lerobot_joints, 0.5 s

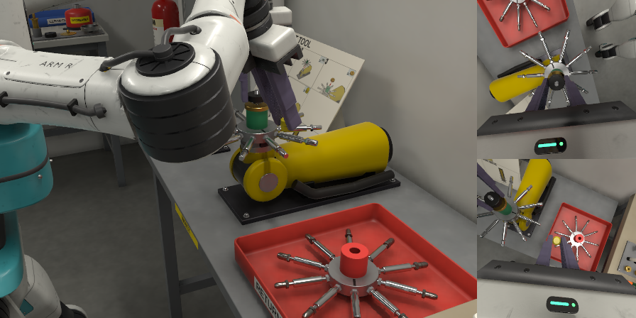R joints 92 56 -74 116 -99 89 47, 497 -222 283, 40 8 -91, 21 -98 0, 20. L joints 99 -1 -88 52 -84 96 -53, 549 -14 253, 0 -1 -100, -96 28 0, 41. Torso joints 363. Camera 118 -881 581, 37 82 -44, 91 -42 -3
{"right_j1.pos": 91.8, "right_j2.pos": 56.2, "right_j3.pos": -74.2, "right_j4.pos": 116.3, "right_j5.pos": -99.4, "right_j6.pos": 88.9, "right_j7.pos": 46.9, "right_grip.pos": 16, "left_j1.pos": 98.7, "left_j2.pos": -0.9, "left_j3.pos": -88.0, "left_j4.pos": 52.3, "left_j5.pos": -84.0, "left_j6.pos": 96.4, "left_j7.pos": -52.8, "left_grip.pos": 32, "t1.pos": 363.2}

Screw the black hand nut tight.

{"right_j1.pos": 91.8, "right_j2.pos": 56.1, "right_j3.pos": -74.2, "right_j4.pos": 116.3, "right_j5.pos": -99.4, "right_j6.pos": 88.9, "right_j7.pos": 46.9, "right_grip.pos": 0, "left_j1.pos": 98.1, "left_j2.pos": -1.1, "left_j3.pos": -87.0, "left_j4.pos": 51.7, "left_j5.pos": -85.4, "left_j6.pos": 97.4, "left_j7.pos": -116.2, "left_grip.pos": 24, "t1.pos": 363.2}
